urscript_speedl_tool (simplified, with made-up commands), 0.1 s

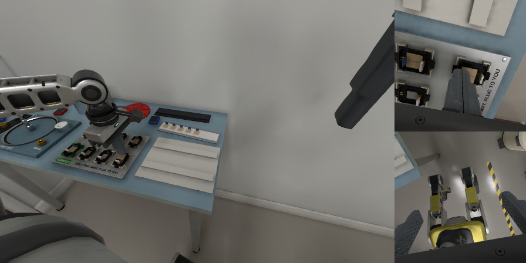R 184 73 81, 0 100 0, 91 0 -42, 110. L -234 360 313, 0 100 0, -24 0 -97, 0. Base. Head 25 42. Camera 407, 0 67 74, 100 0 0

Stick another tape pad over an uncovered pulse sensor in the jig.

right: speedl(in_tool([0.000, 0.000, 0.000, 0.00, 0.00, 0.00]), a=5)
right: rq_move(0)
left: speedl(in_tool([-0.003, 0.017, 0.040, 0.00, 0.00, 0.00]), a=5)
left: rq_move(255)
set_base([0.000, 0.000, 0.00])
set_head([0.00, 0.00])
